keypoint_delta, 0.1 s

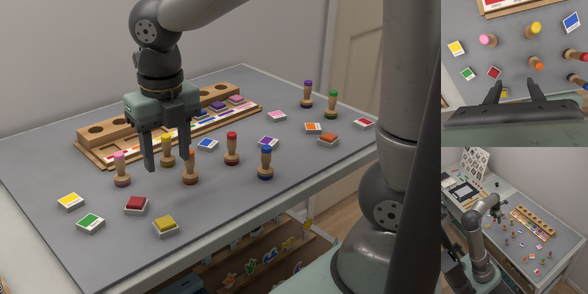R -94 415 665, 0 100 0, 84 0 54, 54. Camera 1371, -1 51 86, 100 1 0

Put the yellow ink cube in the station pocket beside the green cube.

R500505450500500501501500499
